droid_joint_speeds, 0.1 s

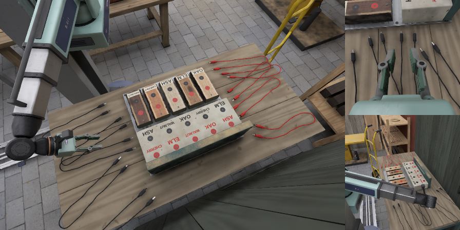R joints 101 80 82 102 46 -102 67, 94 -584 930, 75 17 -64, 22 -98 0, 30. Torso joints 696. Base. Camera 373 -808 1606, 5 41 -91, 99 -13 -1

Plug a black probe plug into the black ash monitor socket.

[0.01, -0.20, 0.006, 0.005, 0.18, 0.07, -0.05, 0.69, 0.000, 0.000, 0.000, 0.00]
